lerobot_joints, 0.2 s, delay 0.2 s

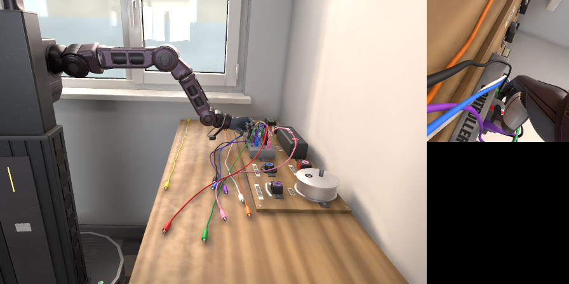R joints 22 100 -110 69 2 -45 103, 13 -811 57, -63 -68 -38, 71 -70 7, 1, tips 12 30 89, 15 50 92, 5 37 56, -9 36 49, -18 34 45. Torso joints 613. Base. Camera -982 -533 420, 93 -11 -36, -10 -99 3
{"j1.pos": 21.9, "j2.pos": 99.7, "j3.pos": -109.9, "j4.pos": 69.4, "j5.pos": 2.1, "j6.pos": -45.5, "j7.pos": 103.4, "grip.pos": 1, "thumb_x.pos": 12.4, "thumb_y.pos": 30.4, "thumb_z.pos": 89.3, "index_x.pos": 15.0, "index_y.pos": 50.0, "index_z.pos": 91.6, "middle_x.pos": 5.2, "middle_y.pos": 37.2, "middle_z.pos": 56.1, "ring_x.pos": -8.7, "ring_y.pos": 35.5, "ring_z.pos": 48.7, "little_x.pos": -18.5, "little_y.pos": 34.0, "little_z.pos": 44.7, "t1.pos": 613.5, "forward.pos": 0.0, "left.pos": 0.0, "turn_left.pos": 0.0}

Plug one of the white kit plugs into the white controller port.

{"j1.pos": 21.8, "j2.pos": 99.6, "j3.pos": -110.1, "j4.pos": 69.2, "j5.pos": 2.2, "j6.pos": -45.3, "j7.pos": 103.4, "grip.pos": 15, "thumb_x.pos": 14.4, "thumb_y.pos": 21.4, "thumb_z.pos": 90.8, "index_x.pos": 14.0, "index_y.pos": 57.2, "index_z.pos": 91.6, "middle_x.pos": 5.2, "middle_y.pos": 35.9, "middle_z.pos": 61.1, "ring_x.pos": -8.7, "ring_y.pos": 34.4, "ring_z.pos": 54.1, "little_x.pos": -18.6, "little_y.pos": 33.6, "little_z.pos": 47.8, "t1.pos": 613.4, "forward.pos": -0.1, "left.pos": 0.0, "turn_left.pos": 0.0}
